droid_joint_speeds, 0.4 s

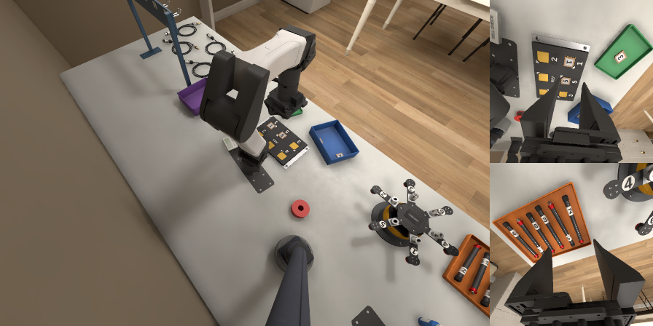R joints 0 22 78 77 89 2, 398 -294 120, 4 2 -100, 4 100 2, 75. L joints -22 -23 126 76 85 -105, 223 397 106, 6 -7 -100, 99 13 5, 40. Camera -125 53 625, 25 38 -89, 84 -55 0

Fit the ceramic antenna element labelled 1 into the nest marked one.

done
